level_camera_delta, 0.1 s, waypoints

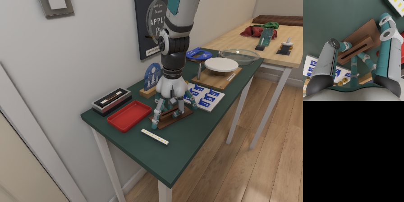R 51 374 461, -2 100 2, -52 -3 86, 25, tips 0 -22 145, 90 -29 145, 10 17 146, -9 17 146, -90 -29 145. Camera 398, -3 57 82, 100 5 0

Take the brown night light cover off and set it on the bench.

R500502500500500500515t500492501i511497494m507507500r493506500l490497494
